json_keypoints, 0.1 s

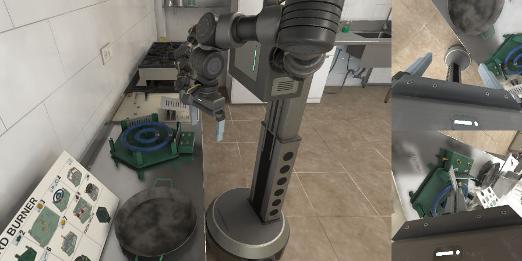R 362 -264 193, 23 63 -74, -24 77 59, 2. L 418 324 383, 0 0 -100, 38 -93 0, 110. Base. Camera 622 927 790, -23 -81 -54, -96 28 -1
{"right": {"points": [334.5, -340.3, 281.8, 365.1, -272.6, 186.9, 359.8, -255.6, 199.8]}, "left": {"points": [417.7, 323.9, 503.2, 442.0, 263.7, 383.1, 393.1, 384.2, 383.2]}, "base": [0.0, 0.0, 0.000]}

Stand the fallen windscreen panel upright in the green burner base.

{"right": {"points": [380.7, -335.6, 295.3, 395.3, -284.0, 187.5, 386.5, -267.7, 196.0]}, "left": {"points": [417.9, 324.2, 503.0, 442.2, 263.9, 383.0, 393.2, 384.3, 383.0]}}
